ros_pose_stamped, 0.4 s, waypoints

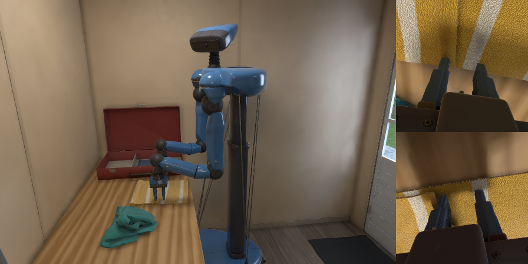R 362 -69 39, 1 0 -100, -100 5 0, 34. L 376 188 38, 0 0 -100, -100 6 0, 34. Base. Camera 298 1511 785, -11 -96 -27, -99 12 -2
right_pose: {position: {x: 0.3621, y: -0.0689, z: 0.0387}, orientation: {x: -0.688, y: 0.726, z: 0.000, w: 0.003}}
right_gripper: {position: 0.0343}
left_pose: {position: {x: 0.3760, y: 0.1883, z: 0.0384}, orientation: {x: 0.686, y: -0.728, z: -0.001, w: 0.001}}
left_gripper: {position: 0.0341}
base: {forward: 0.0000, left: 0.0000, turn_left: 0.000}

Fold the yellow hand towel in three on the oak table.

right_pose: {position: {x: 0.3348, y: -0.0678, z: 0.0394}, orientation: {x: -0.688, y: 0.726, z: 0.002, w: 0.002}}
right_gripper: {position: 0.0583}
left_pose: {position: {x: 0.3488, y: 0.1897, z: 0.0396}, orientation: {x: 0.686, y: -0.728, z: -0.002, w: 0.001}}
left_gripper: {position: 0.0581}
